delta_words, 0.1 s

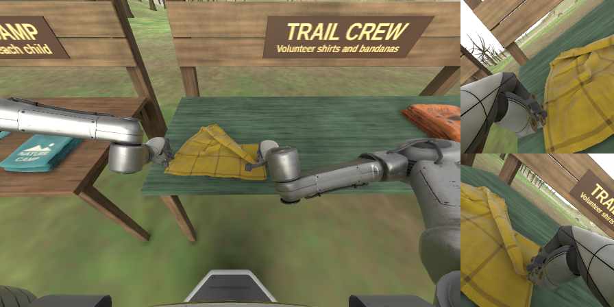R 126 476 415, 1 97 25, 3 -25 97, 0, tips 17 43 134, 26 54 136, 7 52 135, -11 51 132. L -251 476 431, 1 97 25, -3 25 -97, 0, tips 18 -46 133, 26 -56 136, 6 -54 135, -11 -55 131. Base. Head 0 46. Camera 1321, 0 72 69, 100 0 0

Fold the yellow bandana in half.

R down 11 near 1 tipaway 0t505538480i492477488m499489493r500500500 L right 1 down 11 near 2 tipaway 1t500498499i499502499m500500500r500500500 B500500500
